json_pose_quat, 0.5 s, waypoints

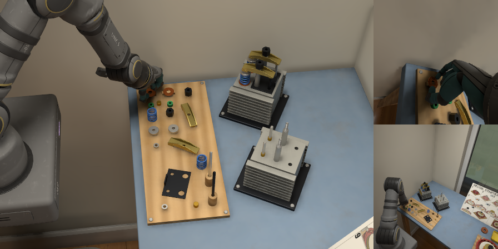R 388 275 4, 0 0 -100, 64 77 0, 12, tips 14 21 90, 15 56 91, 5 37 59. Base. Camera 355 -720 1071, 8 64 -77, 99 -12 0
{"arm": {"position": [0.388, 0.275, 0.004], "rotation": [0.002, 0.340, 0.941, 0.000], "gripper": 0.012, "thumb": [0.014, 0.021, 0.090], "index": [0.015, 0.056, 0.091], "middle": [0.005, 0.037, 0.059]}, "base": [0.000, 0.000, 0.000]}

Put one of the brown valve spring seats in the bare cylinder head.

{"arm": {"position": [0.391, 0.272, 0.013], "rotation": [0.003, 0.344, 0.939, -0.001], "gripper": 0.000, "thumb": [0.015, 0.024, 0.089], "index": [0.015, 0.051, 0.090], "middle": [0.005, 0.037, 0.054]}}
